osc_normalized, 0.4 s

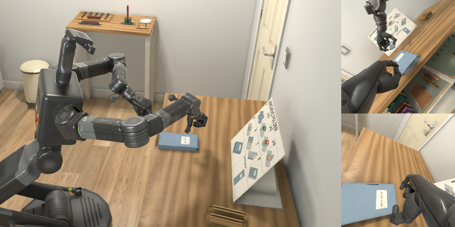R 617 -237 93, -9 3 -100, 80 60 -5, 29, tips 16 17 107, 16 77 108, 6 44 74, -10 40 66, -21 39 60. L 444 -71 64, 23 -13 -96, -72 64 -26, 0, tips 33 -78 95, 29 -110 121, 5 -40 64, -10 -38 59, -22 -38 55. Base. Camera 10 -1590 1098, 29 80 -53, 95 -32 5

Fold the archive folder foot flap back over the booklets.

[0.043, -0.144, -0.085, -0.078, 0.177, -0.354, 0.41, 0.000, 0.000, 0.000, 0.000, 0.000, 0.000, 0.000, 0.000, 0.000, 0.000, 0.000, 0.000, 0.000, 0.000, 0.000, -0.086, -0.171, -0.108, -0.004, -0.080, -0.035, 1.00, 0.000, 0.000, 0.000, 0.000, 0.000, 0.000, 0.000, 0.000, 0.000, 0.000, 0.000, 0.000, 0.000, 0.000, 0.000, 0.000, 0.000, 0.000]
